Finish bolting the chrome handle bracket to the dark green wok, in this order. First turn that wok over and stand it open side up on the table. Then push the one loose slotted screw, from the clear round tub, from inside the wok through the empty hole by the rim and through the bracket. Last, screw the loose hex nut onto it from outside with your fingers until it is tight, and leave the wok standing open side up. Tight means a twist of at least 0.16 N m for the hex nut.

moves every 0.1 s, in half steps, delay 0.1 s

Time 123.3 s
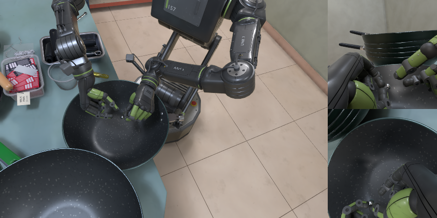C557 R483653339588542477452574454007t515531624i515563625m506543574r490540566l479539559e434622437 L491660336447564444481555581000t518463606i519447608m507457568r490458560l478460554e572613351

R506498501
hold
hold
hold
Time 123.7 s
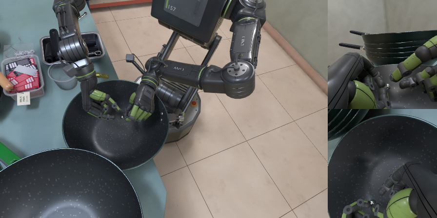C557 R484654339587542477452574454007t515531624i515563625m506543574r490540566l479539559e434623437 L491660336447564444481555581000t518463606i519447608m507457568r490458560l478460554e572613351

hold
R498498501
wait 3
R506500501
R507502500
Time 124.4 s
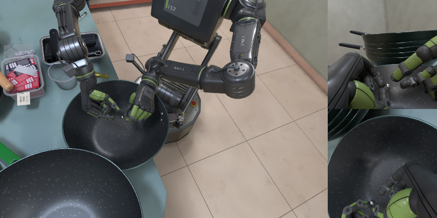C557 R483654339587542477452574454007t515531624i515563625m506543574r490540566l479539559e434623437 L491660336447564444481555581000t518463606i519447608m507457568r490458560l478460554e572613351

R512504499
R513506498
R513504498
R512502499
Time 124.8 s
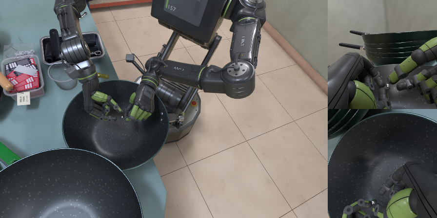C557 R485655338588542477452574454007t515531624i515563625m506543574r490540566l479539559e435623436 L491660336447564444481555581000t518463606i519447608m507457568r490458560l478460554e572613351

R510502500
R507502500
hold
hold
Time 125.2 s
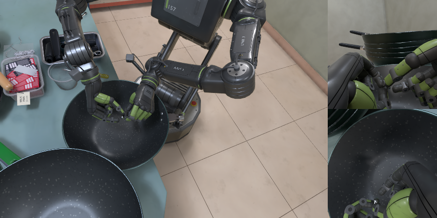C557 R487656338587543477452574454007t515531624i515563625m506543574r490540566l479539559e436624435 L491660336447564444481555581000t518463606i519447608m507457568r490458560l478460554e572613351

hold
R504498502
R507498502
R507498502
R506498501
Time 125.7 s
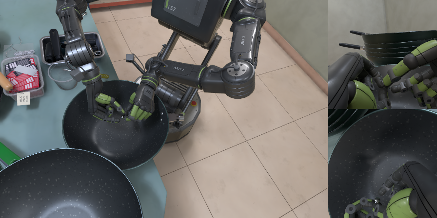C557 R488656338587543477452574454007t515531624i515563625m506543574r490540566l479539559e436624435 L491660336447564444481555581000t518463606i519447608m507457568r490458560l478460554e572613351

hold
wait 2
Rt500505500i500496500
R501498502
Rt500505500i500496500
